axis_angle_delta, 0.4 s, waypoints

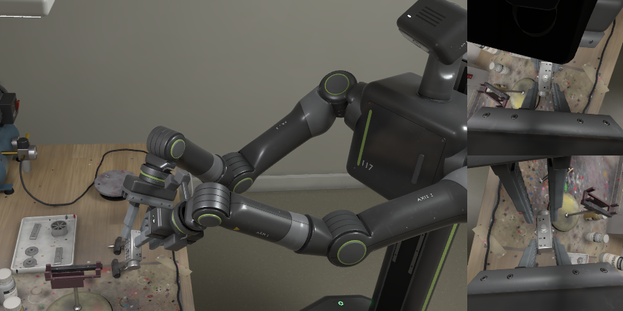R 711 -214 123, 49 20 -85, 87 -13 47, 29. L 710 -158 140, 33 -59 -73, -87 12 -49, 25. Camera 1089 580 858, -53 -67 -51, -81 58 8

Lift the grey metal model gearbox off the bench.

right position: 0.1 0.1 0.1; rotation: -0.68 -0.74 -0.01 0.6; gripper: 0.0
left position: 0.5 -1.3 -1.1; rotation: -0.52 0.63 -0.58 0.8
